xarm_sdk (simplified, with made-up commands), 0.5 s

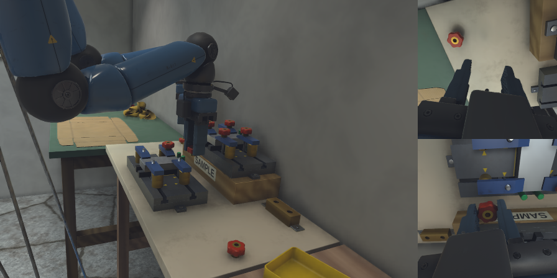R 432 -84 832, 0 -1 -100, -13 99 -1, 30. L 536 254 824, -1 0 -100, -39 -92 1, 48. Base. Camera 141 -702 1046, 45 85 -27, 89 -45 8
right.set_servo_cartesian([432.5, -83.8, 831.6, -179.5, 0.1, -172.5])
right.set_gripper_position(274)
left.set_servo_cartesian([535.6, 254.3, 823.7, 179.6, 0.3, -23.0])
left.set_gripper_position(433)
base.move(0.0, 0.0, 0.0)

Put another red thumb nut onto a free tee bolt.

right.set_servo_cartesian([410.0, -49.5, 819.6, -179.9, 0.0, -166.3])
right.set_gripper_position(1)
left.set_servo_cartesian([570.4, 314.0, 784.9, 180.2, 0.0, 7.6])
base.move(0.2, 0.0, 0.0)
